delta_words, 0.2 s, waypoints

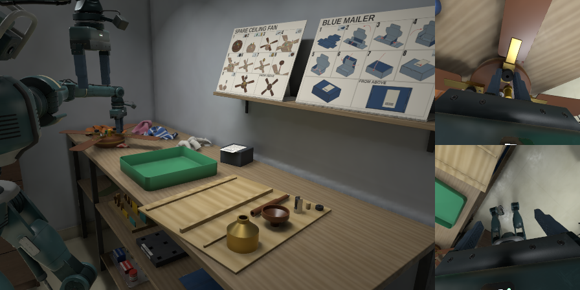R -297 53 771, 0 100 0, -8 0 -100, 110. L -538 380 1684, 0 100 0, -15 0 -99, 25. Base. Camera 477, 0 26 96, 100 -1 0

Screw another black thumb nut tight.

R right 0 L right 0 tipright 1 close 25 B501500500
